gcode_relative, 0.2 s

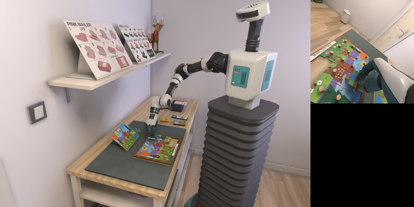R 310 -421 83, 1 0 -100, 88 47 0, 3, tips 15 36 125, 24 53 125, 7 56 126, -10 42 59, -21 40 54. Base. Camera 1061 451 742, -62 -70 -36, -75 66 1

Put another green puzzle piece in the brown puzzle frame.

G91 G1 X-5.6 Y16.4 Z-0.6 A-0.1 B0.0 C13.1 S0.0
